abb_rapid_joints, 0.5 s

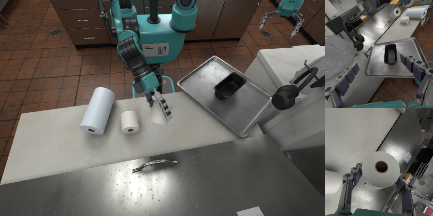R joints -5 31 137 23 51 53, 687 -42 167, 60 36 -71, 59 40 70, 75. L joints 70 25 128 59 105 72, 384 520 276, 69 -53 -50, -66 -74 -13, 116. Torso joints 256. Camera 962 -101 684, -50 10 -86, 14 99 4
T_ROB_R: MoveAbsJ [-4.8,30.9,137.3,23.5,50.8,53.1], vmax, fine, tool0;
T_ROB_R: g_MoveTo 74.6;
T_ROB_L: MoveAbsJ [69.7,25.2,128.4,59.2,105.0,72.2], vmax, fine, tool0;
T_ROB_L: g_MoveTo 116.0;
Set_torso [255.6];

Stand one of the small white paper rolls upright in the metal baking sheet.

T_ROB_R: MoveAbsJ [-16.8,37.5,137.8,22.7,49.7,84.7], vmax, fine, tool0;
T_ROB_R: g_MoveTo 69.9;
